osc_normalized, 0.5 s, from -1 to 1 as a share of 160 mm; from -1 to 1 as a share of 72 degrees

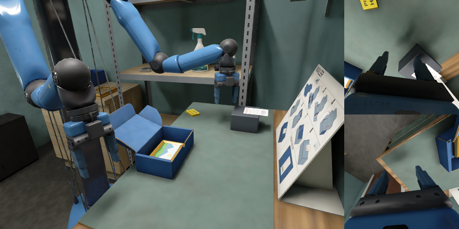R 559 -219 1011, 19 -1 -98, 0 100 -1, 74. L 554 399 1000, 0 0 -100, 66 75 0, 69. Base. Camera 998 -399 1320, -65 66 -39, 73 68 -5

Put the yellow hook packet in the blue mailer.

[0.000, 0.000, 0.000, 0.000, 0.000, 0.000, -0.57, 0.000, 0.000, 0.000, 0.000, 0.000, 0.000, -0.47, -0.130, -0.549, 0.149]
